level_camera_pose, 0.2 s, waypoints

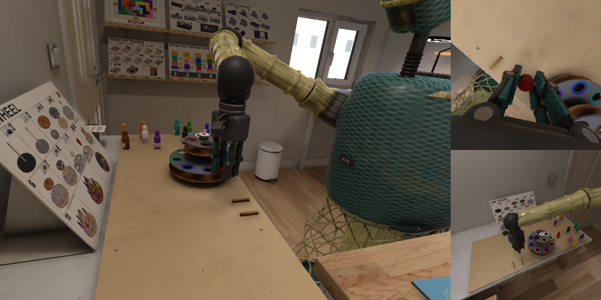R 27 288 586, 0 100 0, -75 0 66, 27. Camera 1282, 4 38 93, 100 -9 0
R507572397500600500425500566027

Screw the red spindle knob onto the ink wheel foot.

R503564406501600501417500556021
